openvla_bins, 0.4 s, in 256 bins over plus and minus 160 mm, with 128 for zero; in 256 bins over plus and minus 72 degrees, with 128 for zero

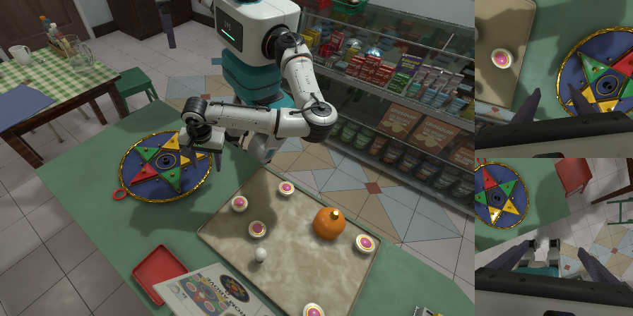R -263 -468 919, -1 64 77, -34 -72 60, 128. L -104 26 815, 1 55 84, -99 -14 10, 69. Base. Camera 731, 1 -64 -77

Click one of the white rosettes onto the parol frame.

128 128 128 128 128 128 255 181 171 95 121 130 132 138 128 128 128
